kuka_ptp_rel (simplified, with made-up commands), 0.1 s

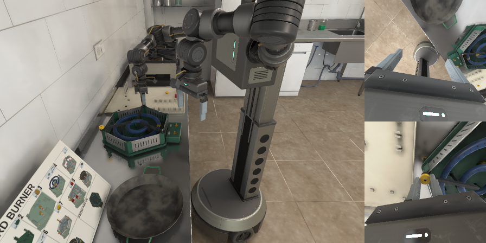R joints 80 38 -100 91 -74 -8 138, 526 -295 123, 0 0 -100, -9 100 0, 25. L joints 131 48 -120 128 -75 22 -172, 418 323 384, 0 0 -100, 38 -93 0, 110. Torso joints 876. Base. Camera 643 986 790, -23 -81 -54, -96 28 -1

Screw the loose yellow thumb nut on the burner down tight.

R: GRIP(0.0)
